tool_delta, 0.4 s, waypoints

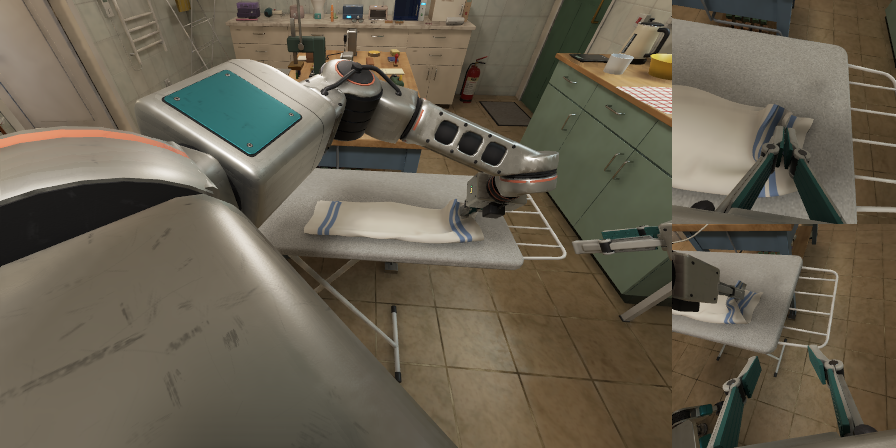R 520 420 388, -22 77 60, 94 1 34, 72. L 343 498 571, 4 83 56, 99 4 -14, 2. Camera 1429, 0 69 72, 100 0 0

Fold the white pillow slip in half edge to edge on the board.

R500500500 L495506508498500498501
